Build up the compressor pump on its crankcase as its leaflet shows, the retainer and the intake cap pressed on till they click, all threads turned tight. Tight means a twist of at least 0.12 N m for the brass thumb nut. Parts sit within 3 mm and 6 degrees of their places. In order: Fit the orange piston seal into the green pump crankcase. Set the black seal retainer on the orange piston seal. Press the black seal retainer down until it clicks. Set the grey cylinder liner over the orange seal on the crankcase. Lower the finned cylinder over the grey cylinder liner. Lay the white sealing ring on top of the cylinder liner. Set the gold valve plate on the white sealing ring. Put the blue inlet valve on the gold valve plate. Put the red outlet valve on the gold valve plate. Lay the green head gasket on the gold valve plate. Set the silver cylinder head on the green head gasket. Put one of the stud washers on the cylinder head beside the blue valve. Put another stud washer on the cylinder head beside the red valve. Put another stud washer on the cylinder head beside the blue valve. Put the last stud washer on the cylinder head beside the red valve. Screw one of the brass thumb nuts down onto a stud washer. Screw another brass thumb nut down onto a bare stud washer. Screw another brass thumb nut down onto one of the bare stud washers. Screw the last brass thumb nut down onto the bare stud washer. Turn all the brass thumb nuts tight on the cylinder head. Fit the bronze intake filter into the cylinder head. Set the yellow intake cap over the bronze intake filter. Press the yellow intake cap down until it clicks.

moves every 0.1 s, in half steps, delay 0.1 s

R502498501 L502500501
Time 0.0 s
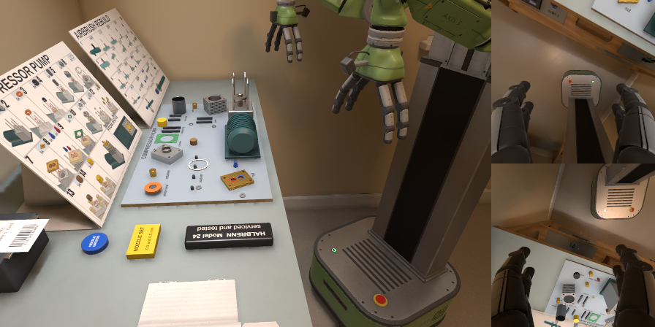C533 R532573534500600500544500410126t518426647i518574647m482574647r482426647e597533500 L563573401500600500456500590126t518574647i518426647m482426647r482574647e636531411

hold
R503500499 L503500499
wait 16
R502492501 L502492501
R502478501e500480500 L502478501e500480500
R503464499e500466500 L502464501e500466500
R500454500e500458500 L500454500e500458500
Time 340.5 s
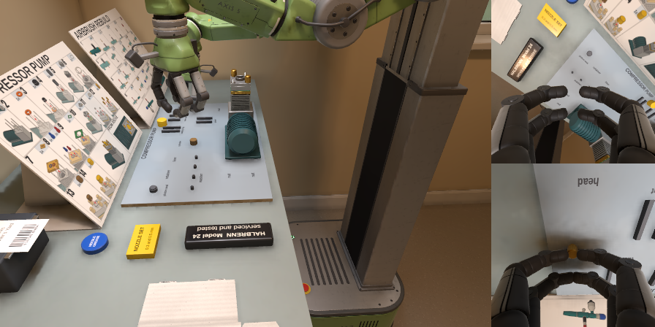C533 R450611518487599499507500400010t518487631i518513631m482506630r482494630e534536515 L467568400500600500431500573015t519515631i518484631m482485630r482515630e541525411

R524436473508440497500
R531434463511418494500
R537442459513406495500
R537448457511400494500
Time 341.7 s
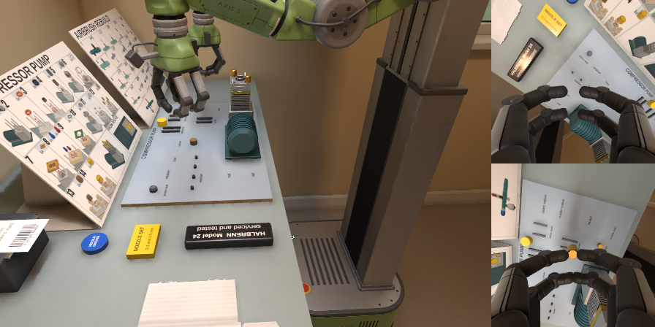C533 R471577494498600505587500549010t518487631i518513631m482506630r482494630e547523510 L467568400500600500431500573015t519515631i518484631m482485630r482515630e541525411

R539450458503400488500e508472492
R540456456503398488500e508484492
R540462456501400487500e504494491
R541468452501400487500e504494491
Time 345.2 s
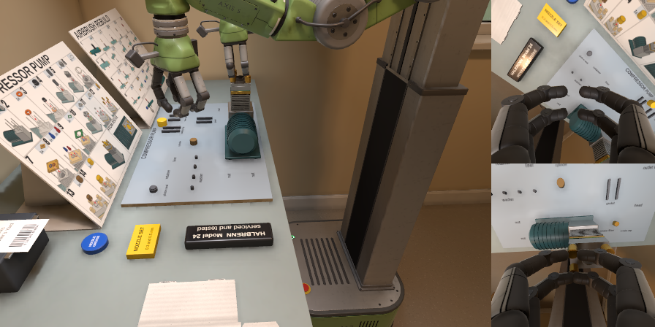C533 R496569461511599498520500598010t518487631i518513631m482506630r482494630e551524505 L468568400500600500431500573015t519515631i518484631m482485630r482515630e541526411

R493500486498622499500
R489500489498622499500
R487502490498622499500
R485502494500622500500
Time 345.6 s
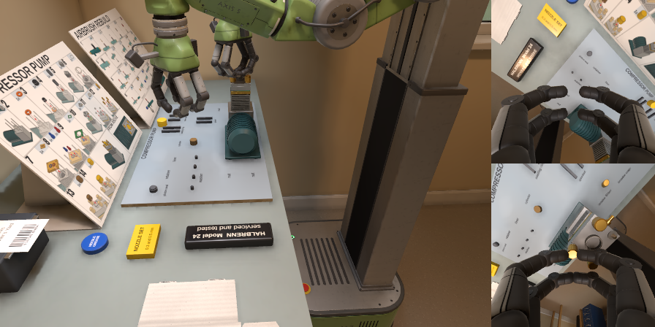C533 R494569458505599489588501548010t518487631i518513631m482506630r482494630e551532505 L467568400500600500431500573015t519515631i518484631m482485630r482515630e541526411

R486500498500622500500
R484500502498622499500
R485500505498620499500
R487500510500620500500
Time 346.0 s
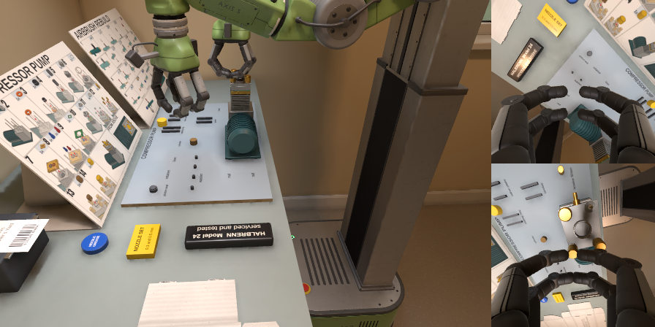C533 R490569458495599488593500463010t518487631i518513631m482506630r482494630e551538505 L467568400500600500431500573015t519515631i518484631m482485630r482515630e541526411

R488500512500620500500
R492500514500622500500e497502497
R496500516500622500500
R499500517500622500500
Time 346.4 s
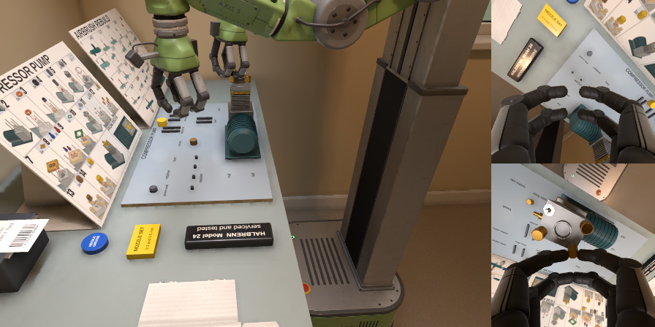C533 R487569460489599496532500405010t518487631i518513631m482506630r482494630e551540504 L467568400500600500431500573015t519515631i518484631m482485630r482515630e541525411

R501500518499620502500
R506500518499620502500
R508500516500620500500
R512500514500622500500
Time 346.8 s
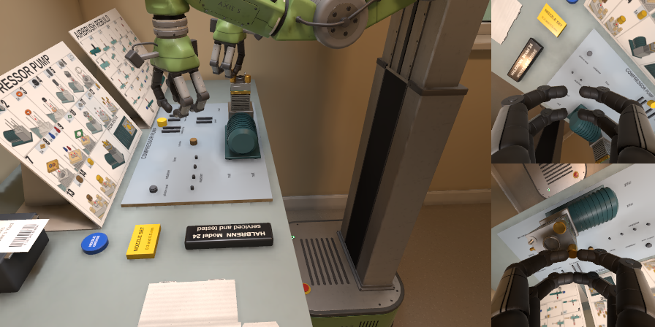C533 R488569464489599506448500415010t518487631i518513631m482506630r482494630e550538503 L467568400500600500431500573015t519515631i518484631m482485630r482515630e541525411

R515500511500622500500
R518500508499620502500
R517500505499612502500
R512500503500574500500
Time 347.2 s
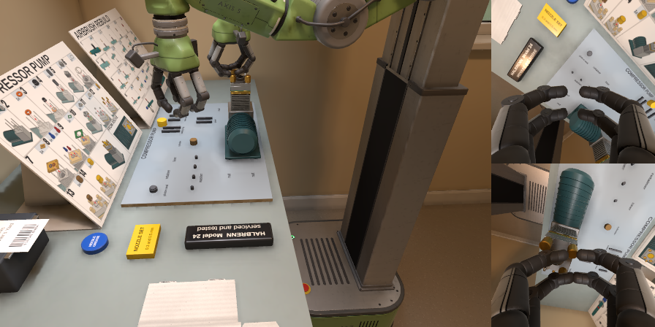C533 R491569466498599512401500484010t518487631i518513631m482506630r482494630e550531503 L467568400500600500431500573015t519515631i518484631m482485630r482515630e541525411

hold
R504500502
hold
Rt500504498i500493496m500496498r500504498
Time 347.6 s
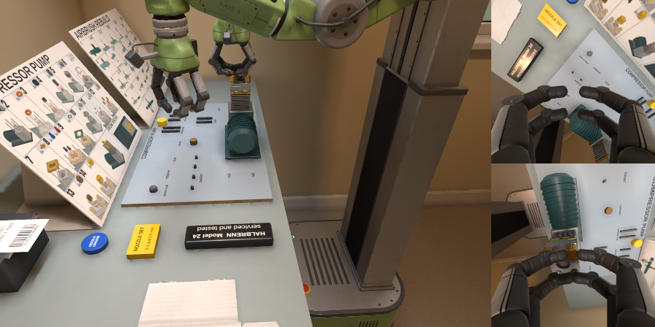C533 R492569466501599512400500506010t518487631i518513631m482506630r482494630e550530503 L467568400500600500431500573015t519515631i518484631m482485630r482515630e541525411

Rt500501499i500497498m500498499r500502499
R501498503t500499500i500501500m500501500r500499500
R501496503500496500500t500498500m500501500r500499500
R501494503500486500500t500497500i500503500m500502500r500498500
R496494500500450500500t500497500i500504500m500506500r500494500
R490498498500410500500t500499500i500501500m500507500r500493500
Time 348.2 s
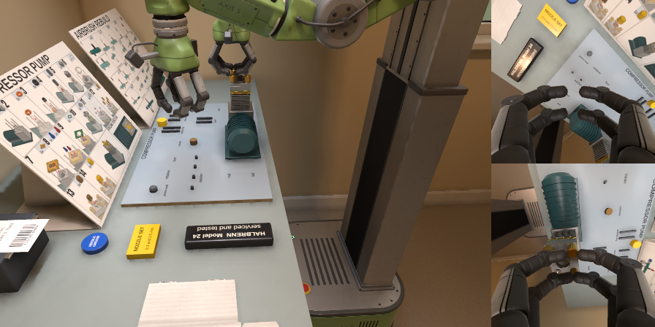C533 R491569466500599512400500498014t518485631i518514631m482508630r482492630e550529503 L467568400500600500431500573015t519515631i518484631m482485630r482515630e541525411

R487498495500388500500t500501500
R488500493500384500500
R489498491499386502500
R492498488500386500500
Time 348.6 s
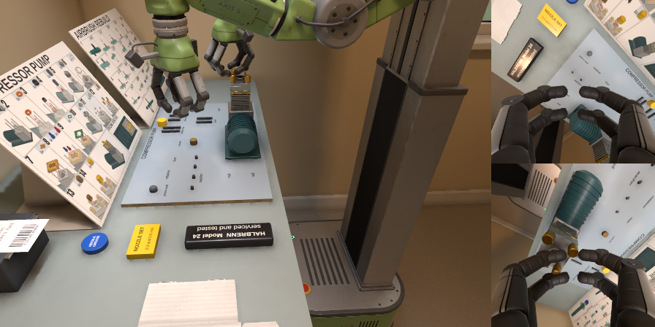C533 R488569465491599509431500428014t518485631i518515631m482514630r482486630e552530505 L467568400500600500431500573015t519515631i518484631m482485630r482515630e541525411

R495498487500386500500
R497498486500384500500
R502500486500384500500
R506500485500386500500
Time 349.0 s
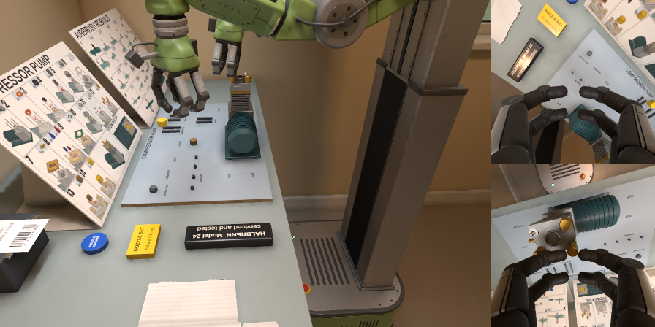C533 R487569461488599499507500400014t518485631i518515631m482514630r482485630e554529506 L467568400500600500431500573015t519515631i518484631m482485630r482515630e541525411

R510500487500386500500
R512498488500384500500
R515500491500384500500
R516498494500386500500
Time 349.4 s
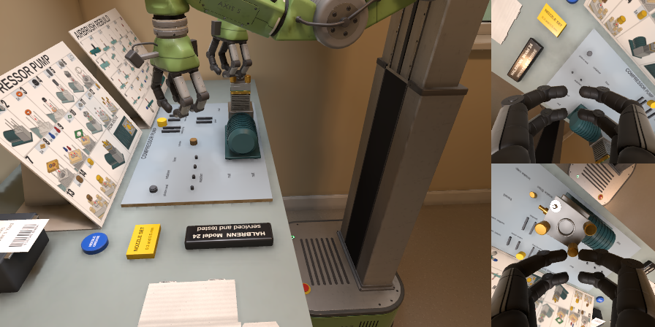C533 R489569458492599491578500438014t518485631i518515631m482514630r482485630e554526507 L467568400500600500431500573015t519515631i518484631m482485630r482515630e541525411

R518498494500384500500
R518498499500384500500
R518500503500386500500
R517500505500386500500
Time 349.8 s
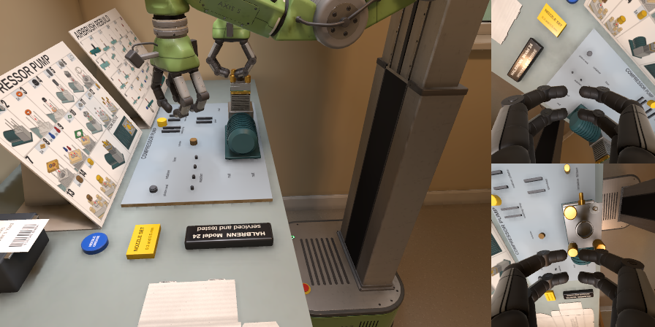C533 R492569457502599488599500516014t518485631i518515631m482514630r482485630e554522507 L467568400500600500431500573015t519515631i518484631m482485630r482515630e541525411

R516500509500384500500e490488494
R514498512500384500500e488496493
R512498514500384500500e490496494
R509498515500384500500e492488492 Le500500500
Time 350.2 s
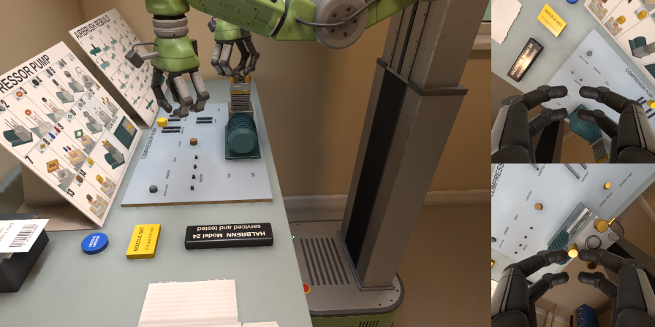C533 R495569459510599493555500584014t518485631i518515631m482514630r482485630e552520506 L467568400500600500431500573015t519515631i518484631m482485630r482515630e541525411

R506498518500384500500e492488492 Le498504499
R503500519500384500500e494494493
R499500517500384500500e494500493
R496502516500384500500
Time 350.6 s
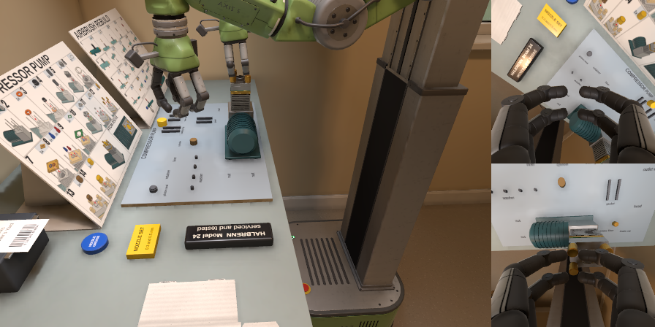C533 R496569463512599503475500597014t518485631i518515631m482514630r482485630e551518505 L467568400500600500431500573015t519515631i518484631m482485630r482515630e541526411

R492502514500384500500e499494497
R491504511500392500500
R495502507502430501500
hold
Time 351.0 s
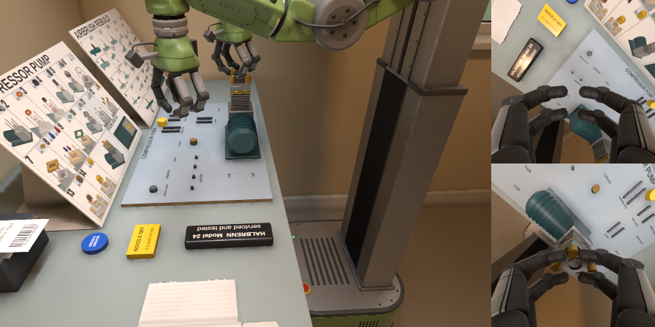C533 R494570466506599510414500551014t518485631i518515631m482514630r482485630e552517505 L467568400500600500431500573015t519515631i518484631m482485630r482515630e541526411

R502500501500496500500
hold
hold
R504498502500502500500t500504499i500497499m500498500r500502500
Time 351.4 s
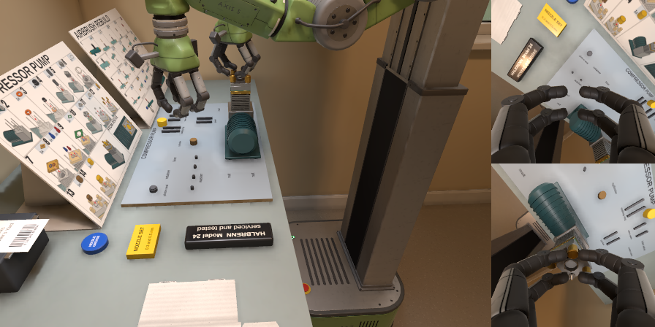C533 R493570466506599511412500547014t518485631i518515631m482514630r482485630e552516505 L467568400500600500431500573015t519515631i518484631m482485630r482515630e541526411

R504498502500504500500t500507499i500495499m500495500r500505500
R504500502500508500500t500506500i500495500
R502500501500510500500t500499500i500499500m500495500r500505500
R502502501500516500500t500499499i500499499m500495500r500505500
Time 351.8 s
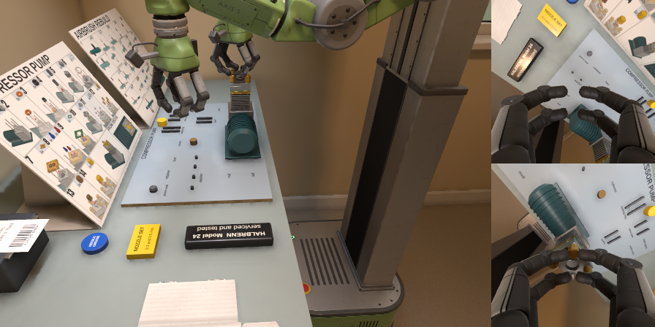C533 R494569465506599510414500551010t518488632i518514632m482510630r482490630e552516505 L468568400500600500431500573015t519515631i518484631m482485630r482515630e541526411

R504502502500524500500m500495500r500505500
R507500499500540500500m500496500r500505500
R509500495500560500500t500503499i500496499m500498499r500502499
R508500490500586500500t500504498i500494497m500496497r500503497
